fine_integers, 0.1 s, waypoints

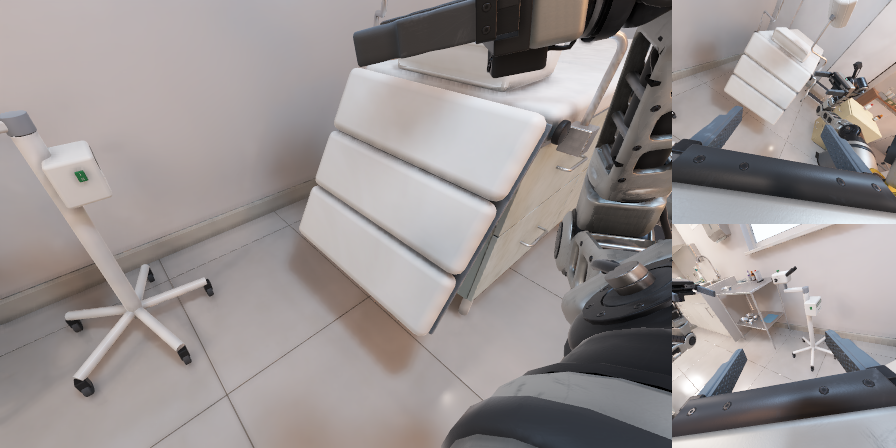R 311 -270 971, 78 57 -25, 59 -81 -3, 110. L 384 108 1023, 17 -92 -37, -91 -28 29, 110. Camera 107 -54 1007, 61 -49 -62, -63 -78 0
31095,-27029,97123,-21120,-6538,-16124,11000,38353,10790,102312,17761,-10554,9235,11000

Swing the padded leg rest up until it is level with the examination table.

30363,-30636,89966,-22832,-4678,-14724,11000,38352,10769,102305,17759,-10558,9228,11000
